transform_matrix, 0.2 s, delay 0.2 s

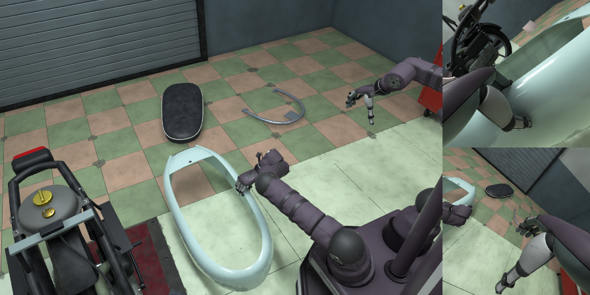R 470 -178 742, 0 0 -100, 100 0 0, 114, tips 15 -24 137, 21 109 141, 4 109 141, -13 110 136, -28 111 118. L 699 245 246, 6 21 -98, -4 -98 -21, 27, tips 17 -2 141, 20 -48 141, 4 -38 136, -12 -42 136, -28 -57 121. Camera -346 783 1610, 69 -28 -67, -42 -91 -4
right matrix: -0.001 1.000 -0.003 0.470 1.000 0.001 -0.001 -0.178 -0.001 -0.003 -1.000 0.742; gripper: 0.114; thumb: 0.015 -0.024 0.137; index: 0.021 0.109 0.141; middle: 0.004 0.109 0.141; ring: -0.013 0.110 0.136; little: -0.028 0.111 0.118
left matrix: 0.997 -0.041 0.058 0.699 -0.052 -0.976 0.211 0.245 0.048 -0.213 -0.976 0.246; gripper: 0.027; thumb: 0.017 -0.002 0.141; index: 0.020 -0.048 0.141; middle: 0.004 -0.038 0.136; ring: -0.012 -0.042 0.136; little: -0.028 -0.057 0.121

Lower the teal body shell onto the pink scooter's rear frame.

right matrix: -0.001 1.000 -0.001 0.470 1.000 0.001 0.000 -0.179 0.000 -0.001 -1.000 0.742
left matrix: 0.998 -0.042 0.051 0.699 -0.056 -0.948 0.314 0.261 0.035 -0.316 -0.948 0.295; gripper: 0.013; thumb: 0.017 -0.042 0.132; index: 0.018 -0.028 0.132; middle: 0.004 -0.038 0.137; ring: -0.011 -0.039 0.135; little: -0.027 -0.056 0.120
